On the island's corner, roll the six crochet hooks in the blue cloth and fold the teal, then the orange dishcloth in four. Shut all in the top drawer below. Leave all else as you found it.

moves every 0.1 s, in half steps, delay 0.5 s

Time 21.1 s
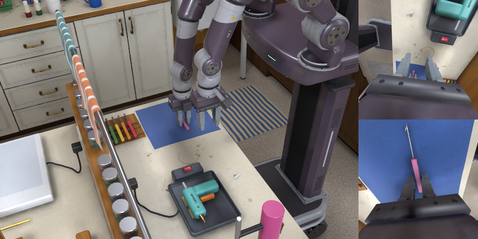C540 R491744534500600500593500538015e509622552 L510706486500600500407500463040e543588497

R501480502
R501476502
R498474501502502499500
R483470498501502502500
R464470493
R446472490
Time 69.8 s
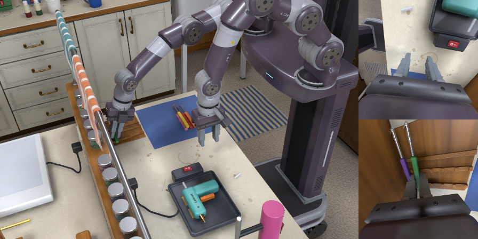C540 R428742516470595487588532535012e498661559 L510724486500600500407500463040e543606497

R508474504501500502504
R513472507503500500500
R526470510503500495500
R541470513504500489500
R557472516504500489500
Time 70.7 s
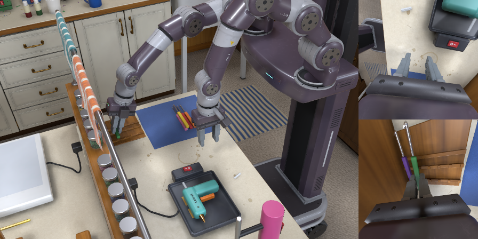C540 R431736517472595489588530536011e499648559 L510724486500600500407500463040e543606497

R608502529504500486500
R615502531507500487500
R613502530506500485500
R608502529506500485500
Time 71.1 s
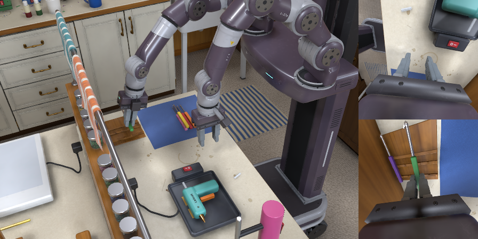C540 R444732521478597492590523537011e503636559 L510724486500600500407501463040e543606497

R601504527506500485500
R584504522504500486500
R568504517504500486500
R550506514
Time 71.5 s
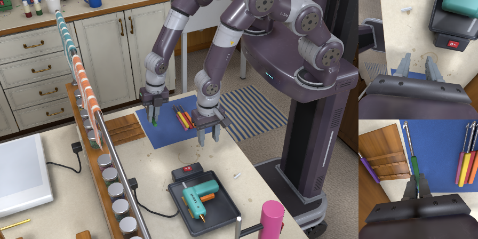C540 R469733528488599496592513537011e511622559 L510724486500600500407501463040e543606497

R538510513
R532514511
R525516508
R518518506
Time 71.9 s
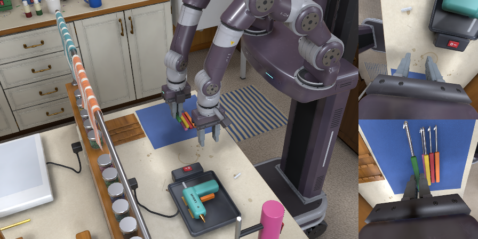C540 R488734533497600499593503538011e517617559 L510724486500600500407500463040e543606497

R514518504
hold
R503502503
hold
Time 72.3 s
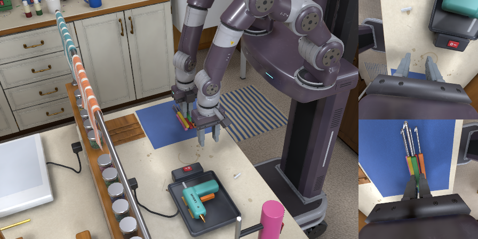C540 R496737535500600500593500538011e518618558 L510724486500600500407500463040e543606497

hold
hold
R503502500
R503504500
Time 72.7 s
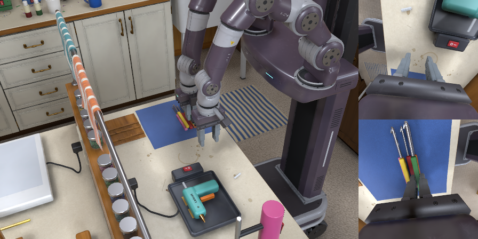C540 R498740536500600500593500538011e518619557 L510724486500600500407500463040e543606497

R500506500
R500504500
R501504502
R501506502
R501506502
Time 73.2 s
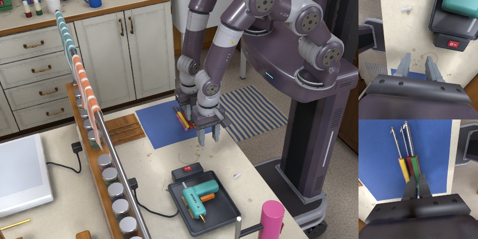C540 R498740536500600500593500538011e518620557 L510724486500600500407500463040e543606497

R501504502
R501498502
hold
hold
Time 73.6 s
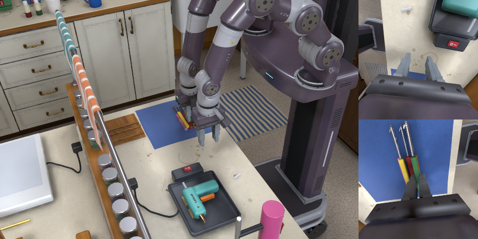C540 R498742536500600500593500538011e518621556 L510724486500600500407500463040e543606497

hold
hold
hold
R501498502500500500510
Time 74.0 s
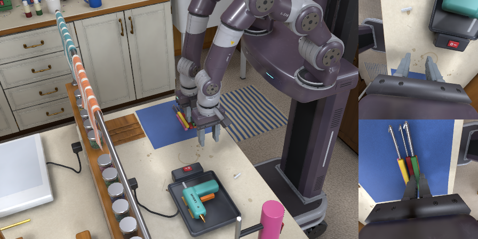C540 R498742536500600500593500538011e518621556 L510724486500600500407500463040e543606497

R501498502500500500504
hold
hold
hold
hold
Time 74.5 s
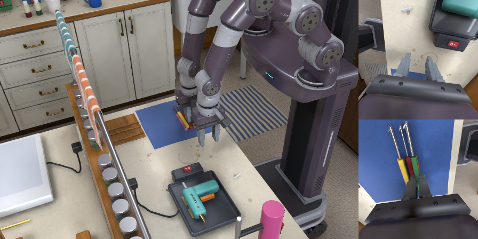C540 R498742536500600500593500538012e518621556 L510724486500600500407500463040e543606497

R501486502
R501472502
R501470502
R500474500498500501500
R485474497497500505500
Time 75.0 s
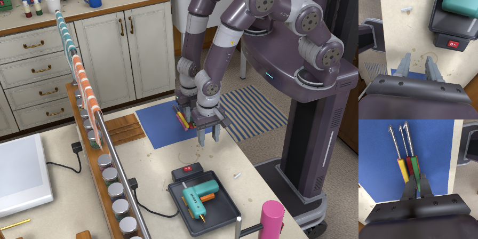C540 R498742536500600500593500538015e518621556 L510724486500600500407500463040e543606497

R468474492496500508503
R447478489496500511500
R429480485496500511500
R419484483496502511500
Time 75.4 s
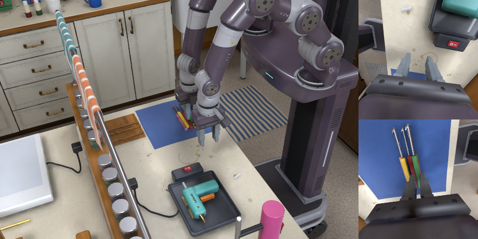C540 R498738536500600500593500538015e519618557 L510724486500600500407500463040e543606497

R417488482496500514500
R415494481494500515500
R413496478494500515500
R408500474494500515500
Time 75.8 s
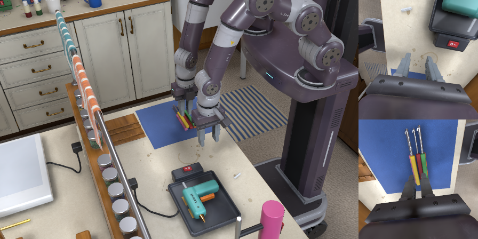C540 R491733534494600497592506538018e519615560 L510724486500600500407500463040e543606497

R401502472494500515500
R399504473494500515500
R399506473495500517500
R405506474494500518500
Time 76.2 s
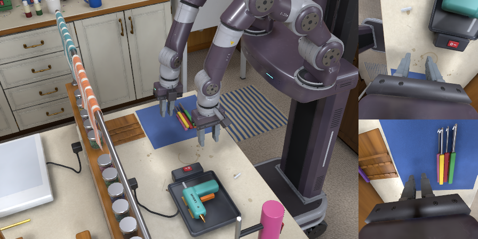C540 R471730529485599494592517537018e512620561 L510724486500600500407500463040e543606497

R413506475493500516500
R428506478493500516500
R444506481494500515500
R459508487496500511500
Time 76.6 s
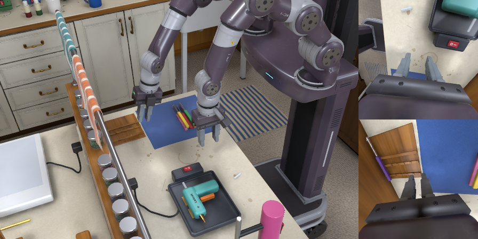C540 R449731523475596490589527536018e505632560 L510724486500600500407500463040e543606497

R471510490
R477514490
R482516494
R488518497
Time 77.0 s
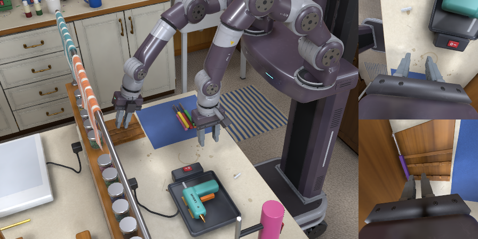C540 R433733518467593486586536535018e501642559 L510724486500600500407500463040e543606497

R493516498
R499510498
hold
hold
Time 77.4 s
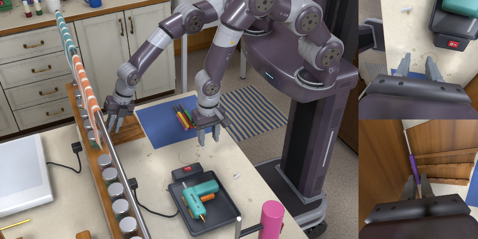C540 R425736515463592485585540534018e498654559 L510724486500600500407500463040e543606497

hold
hold
R503500503
R501502502
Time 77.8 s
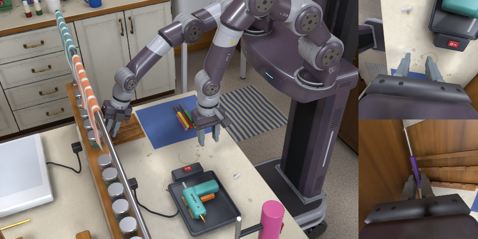C540 R423739514462591485585541534018e498659559 L510724486500600500407500463040e543606497

R501504502
R503504500
R504502502
R503502503
R503502503
R501502502
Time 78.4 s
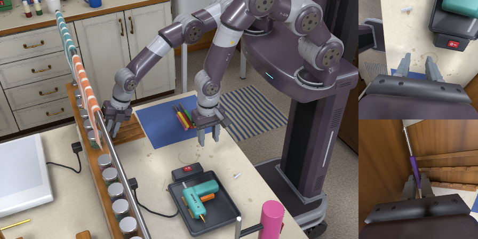C540 R423739514462591485585541534018e498660559 L510724486500600500407500463040e543606497

R503502500
R504502502
hold
R501498502
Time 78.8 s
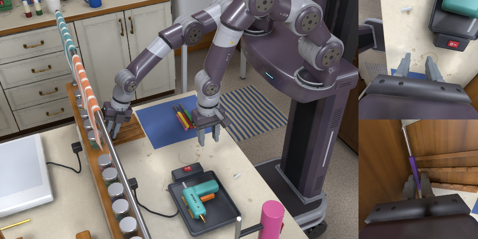C540 R423741514462591485585541534018e498661559 L510724486500600500407500463040e543606497

R501498502
hold
hold
hold
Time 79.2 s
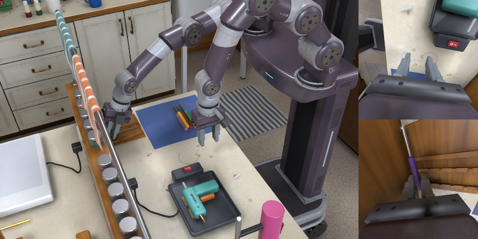C540 R423741514462591485585541534018e498662559 L510723486500600500407500463040e543606497

hold
R505498503
R507498505
R507498505
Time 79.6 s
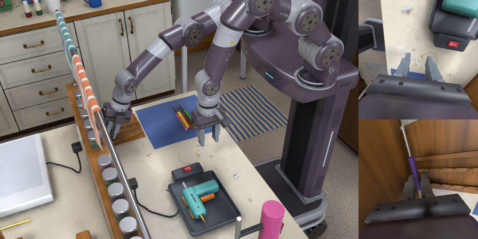C540 R423741514462591485585541534018e498662559 L510724486500600500407500463040e543606497

R505498503
R505498503
hold
R504496502
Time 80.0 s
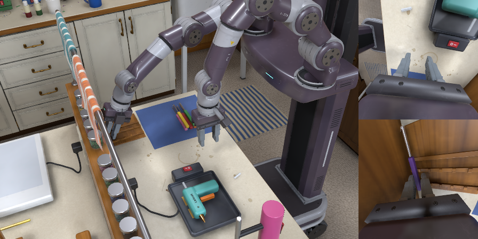C540 R423741514462591485585541534018e498661559 L510724486500600500407500463040e543606497

R503492500
R497492500
R494494499
R497498500
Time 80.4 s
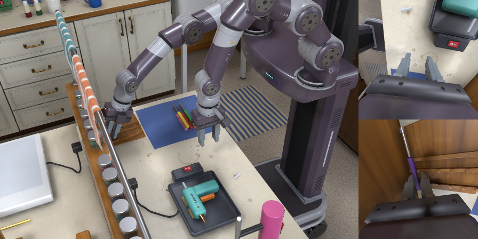C540 R424741515462591485585541534018e498660559 L510724486500600500407500463040e543606497

R500500500
hold
hold
hold
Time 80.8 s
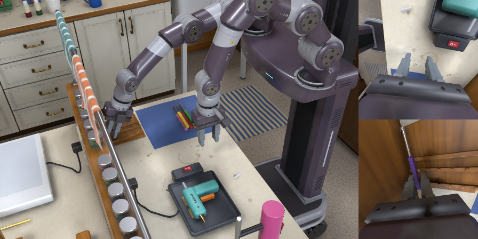C540 R423740514462591485585541534018e498661559 L510724486500600500407500463040e543606497

hold
R501498502
hold
R501500502
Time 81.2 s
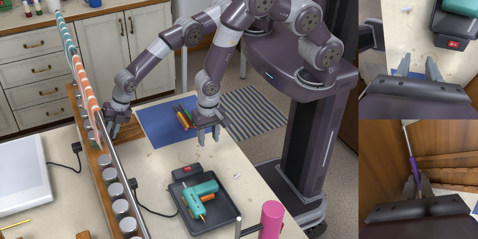C540 R423741514462591485585541534018e498662559 L510724486500600500407500463040e543606497

R501500502
R501502502
hold
R504502502
R504502502
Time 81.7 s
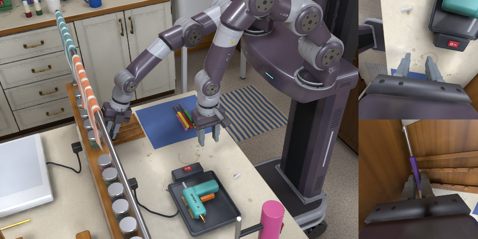C540 R423741514462591485585541534018e498663559 L510724486500600500407500463040e543606497

R504504502
hold
hold
R503498503
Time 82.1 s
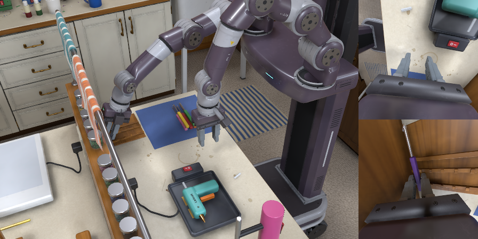C540 R422742514462591485585541534018e498664559 L510724486500600500407500463040e543606497

hold
hold
hold
R504496502
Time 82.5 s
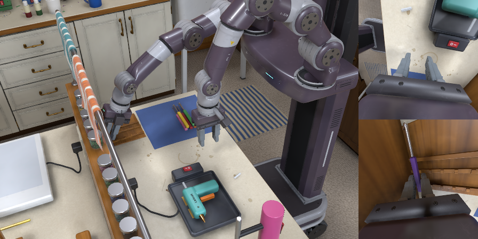C540 R422742514462591485585541534018e498665559 L510724486500600500407500463040e543606497

hold
R503496503
R503496503
hold
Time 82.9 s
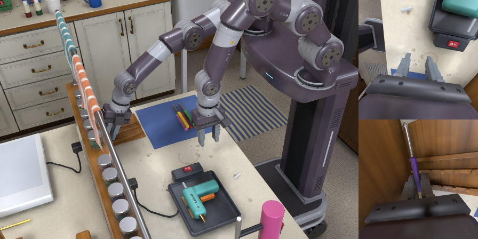C540 R422742514462591485585541534018e498665559 L510724486500600500407500463040e543606497

hold
R504498502500502500494
R501498502
hold
R503502503500500500495
hold
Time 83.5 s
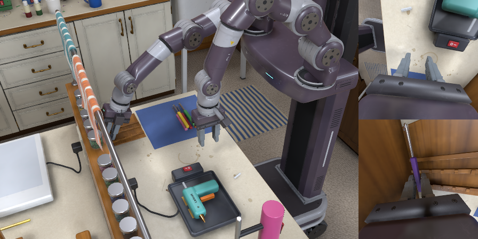C540 R422742514462591485585541534018e498665559 L510724486500600500407500463040e543606497

hold
hold
hold
R504496502
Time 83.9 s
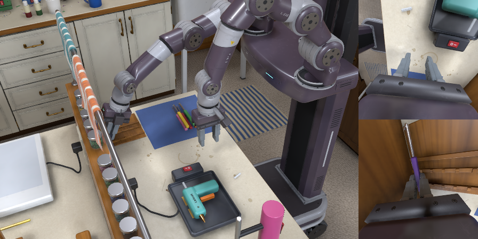C540 R422742514462591485585541534013e498666559 L510723486500600500407500463040e543606497

R505490503
R507486505500498500500
R507480505500498500504
R509480505
R512480506500500497500
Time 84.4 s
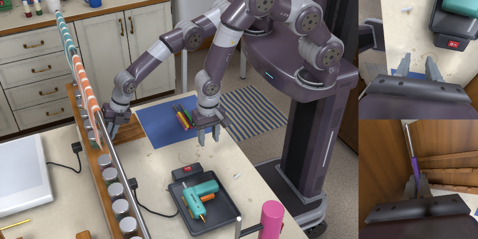C540 R422741514462591485585541534012e498665559 L510724486500600500407500463040e543606497

R518478506502500496500
R527476509502500493500
R537476511504500492500
R545476515504500489500
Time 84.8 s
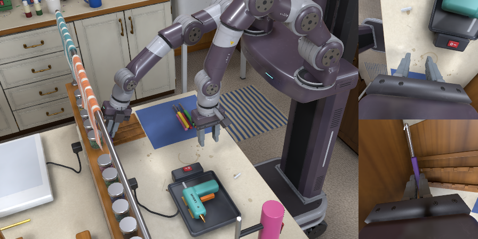C540 R423739515462591485585541534011e498659559 L510724486500600500407500463040e543606497

R552480517504500489500
R559484519504500489500
R569492519506500488500
R579498521506500485500
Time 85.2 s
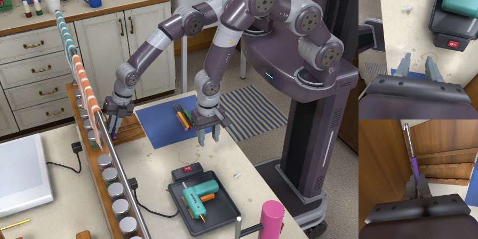C540 R428734516466593486586537535011e499649559 L510724486500600500407501463040e543606497

R592500526507500484500
R605500529506500482500
R613500530506500482500
R616502530506500482500
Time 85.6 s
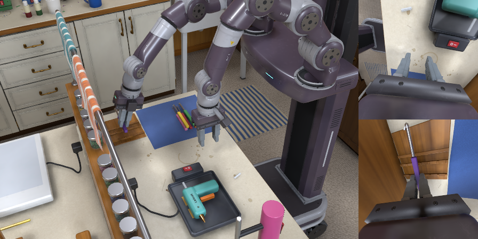C540 R440731520473596489589529536011e503637560 L510724486500600500407501463040e543606497

R611502529506500482500
R601502527506500482500
R586502524508500481500
R570502521507500484500
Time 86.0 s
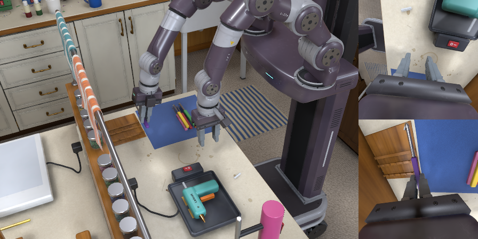C540 R462731525484598493591517537011e509625560 L510724486500600500407501463040e543606497

R554504516504500489500
R540508512
R532514511
R526514510
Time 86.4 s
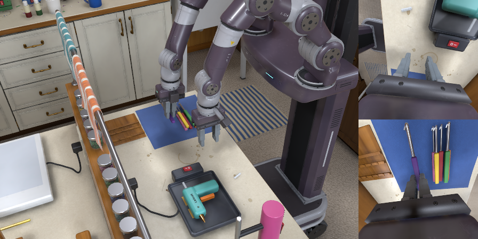C540 R483732531496600498592505538011e515618560 L510724486500600500407500463040e543606497

R519516508
R514518504
R507512502
hold
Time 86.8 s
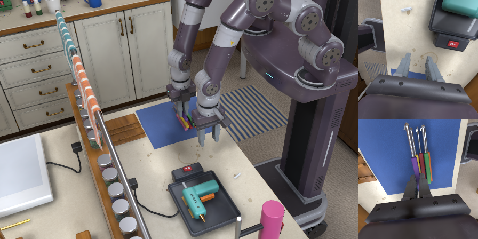C540 R492734534501600500593499538011e518617559 L510724486500600500407500463040e543606497

hold
hold
hold
hold
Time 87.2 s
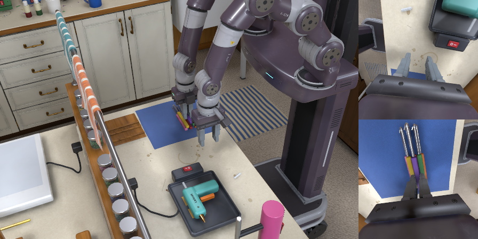C540 R495738535501600500593499538011e518619558 L510724486500600500407500463040e543606497

hold
R500500500
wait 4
R501502502
R501504502
R501506502501502502500
R501504502
R500504500
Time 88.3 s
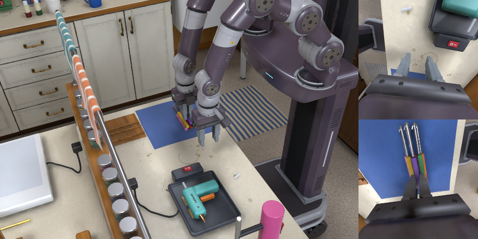C540 R495738535501600500593499538011e518619558 L510724486500600500407500463040e543606497

R500504500498500501500
hold
hold
hold
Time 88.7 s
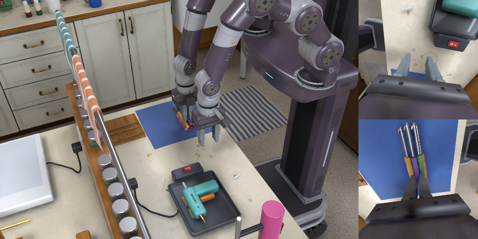C540 R495739535500600501593500537011e517620557 L510724486500600500407500463040e543606497

hold
hold
hold
hold
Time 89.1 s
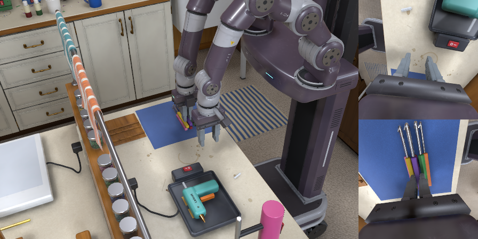C540 R494740535500600500593500537011e517621557 L510724486500600500407500463040e543606497

hold
R507498505
R511498507
R513498507
R512500506
R508498504
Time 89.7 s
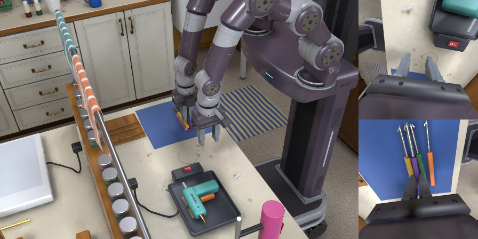C540 R494740535500600500593500537011e517621557 L510724486500600500407500463040e543606497

hold
R501498502
hold
hold
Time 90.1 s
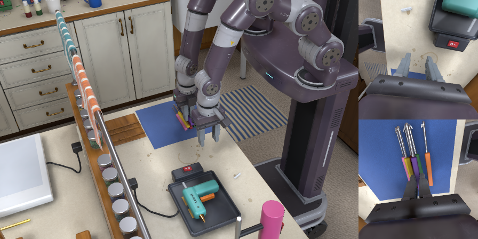C540 R496740536500600500593500537011e518620557 L510724486500600500407500463040e543606497

R501500502
R501502502
R500504500
R502504499
R503504500500498500500
R501504502
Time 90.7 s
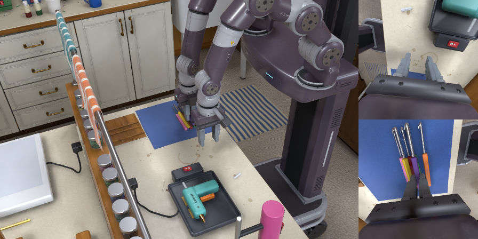C540 R497740536500600500593500537011e518620557 L510724486500600500407500463040e543606497

R501504502
R501498502
hold
hold
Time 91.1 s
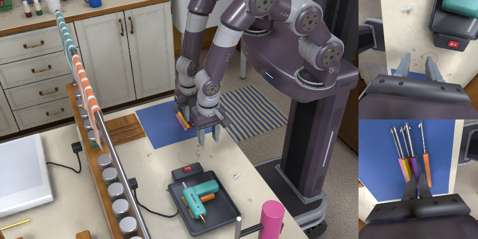C540 R497741536500600500593500537011e518621557 L510724486500600500407500463040e543606497

hold
hold
hold
hold
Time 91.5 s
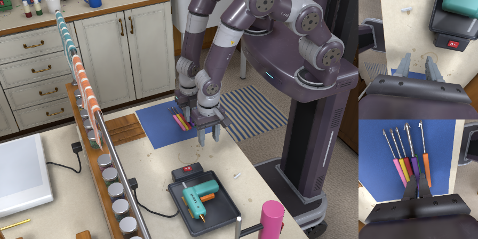C540 R497741536500600500593500538011e518621557 L510724486500600500407500463040e543606497

hold
R501496502
R503494503499502498500
R505496503499498498500
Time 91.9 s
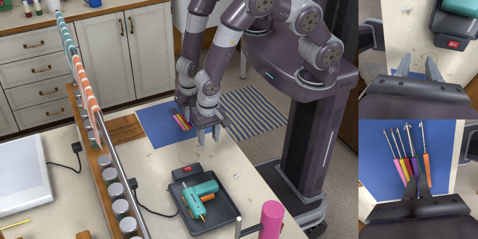C540 R497741536500600500593500538011e518621557 L510724486500600500407500463040e543606497

R507498502500494500500
R507498502500494500500
R508498504500494500500
hold
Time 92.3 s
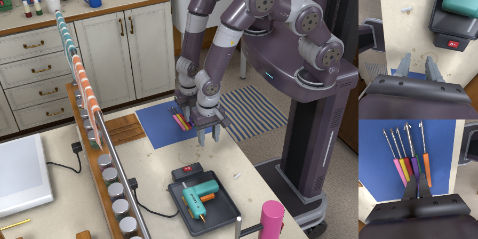C540 R497741536500600500593500538011e518621557 L510724486500600500407500463040e543606497

hold
hold
R501500502
R501502502501498502500
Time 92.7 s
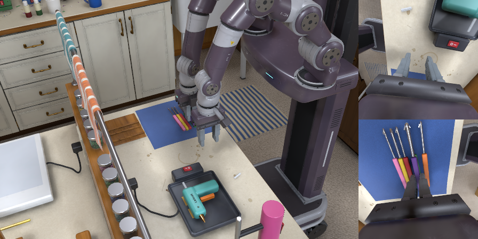C540 R498741536501600500591500541011e518620557 L510724486500600500407500463040e543606497

hold
hold
hold
R501498502500500500510
R501498502500500500504
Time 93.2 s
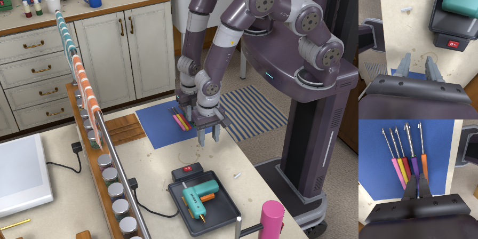C540 R498741536500600500591500542011e518620557 L510724486500600500407500463040e543606497

hold
hold
hold
hold
